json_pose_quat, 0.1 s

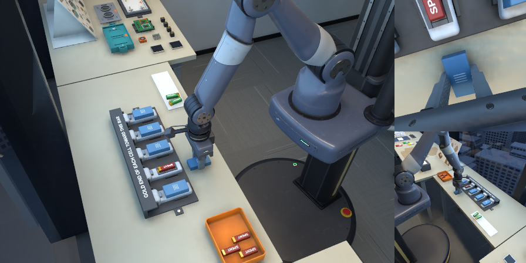R 446 -83 16, 0 0 -100, -20 -98 0, 34. Base. Camera 863 532 933, -38 -57 -73, -83 55 0
{"arm": {"position": [0.446, -0.083, 0.016], "rotation": [0.000, 0.995, -0.101, -0.001], "gripper": 0.034}, "base": [0.000, 0.000, 0.000]}

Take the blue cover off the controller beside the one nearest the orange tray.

{"arm": {"position": [0.446, -0.083, 0.017], "gripper": 0.045}}
